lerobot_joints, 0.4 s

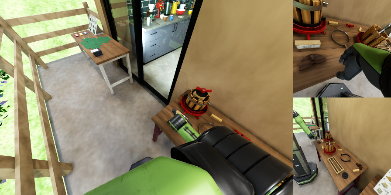R joints -25 27 128 -115 126, 235 -330 163, 12 12 -99, -43 -89 -16, 32, tips 14 23 125, 24 70 125, 6 71 125, -10 40 66. Torso joints 875. Base. Head -23 53. Camera 119 -29 843, 56 -24 -80, -39 -92 0
{"j1.pos": -25.2, "j2.pos": 26.7, "j3.pos": 128.3, "j4.pos": -115.1, "j5.pos": 126.4, "grip.pos": 34, "thumb_x.pos": 14.5, "thumb_y.pos": 23.3, "thumb_z.pos": 124.5, "index_x.pos": 23.7, "index_y.pos": 70.5, "index_z.pos": 125.3, "middle_x.pos": 6.4, "middle_y.pos": 70.9, "middle_z.pos": 125.2, "ring_x.pos": -10.0, "ring_y.pos": 40.5, "ring_z.pos": 65.9, "t1.pos": 875.3, "forward.pos": 0.0, "left.pos": 0.0, "turn_left.pos": 0.0, "pan.pos": -22.9, "tilt.pos": 52.7}

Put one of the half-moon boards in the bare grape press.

{"j1.pos": -8.4, "j2.pos": 24.6, "j3.pos": 101.7, "j4.pos": -115.1, "j5.pos": 131.9, "grip.pos": 34, "thumb_x.pos": 14.6, "thumb_y.pos": 23.2, "thumb_z.pos": 124.5, "index_x.pos": 23.7, "index_y.pos": 70.5, "index_z.pos": 125.2, "middle_x.pos": 6.4, "middle_y.pos": 71.3, "middle_z.pos": 125.2, "ring_x.pos": -10.3, "ring_y.pos": 40.4, "ring_z.pos": 65.4, "t1.pos": 875.3, "forward.pos": 0.0, "left.pos": 0.0, "turn_left.pos": 0.0, "pan.pos": -22.9, "tilt.pos": 52.7}
